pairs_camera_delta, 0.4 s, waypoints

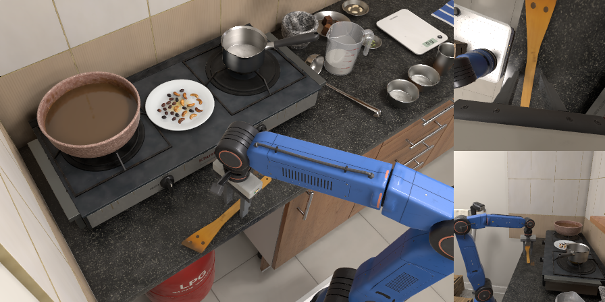R 25 151 1248, 0 60 80, -71 -57 42, 48. Camera 1954, 0 -60 -80

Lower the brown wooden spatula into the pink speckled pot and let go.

position x=+14 y=-18 z=-1 rotation rx=-5.2 ry=-4.3 rz=+3.1
